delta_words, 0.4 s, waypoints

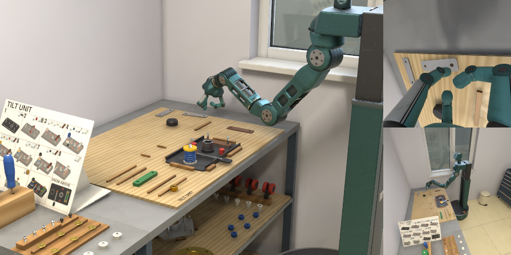R 63 792 2578, -30 90 32, 31 41 -86, 10, tips 0 0 153, 17 10 113, -17 10 112. Base. Camera 1629, 0 33 95, 100 0 0

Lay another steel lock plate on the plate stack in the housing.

R left 1 down 22 tipaway 0 open 1i500500500m500500500 B500500500
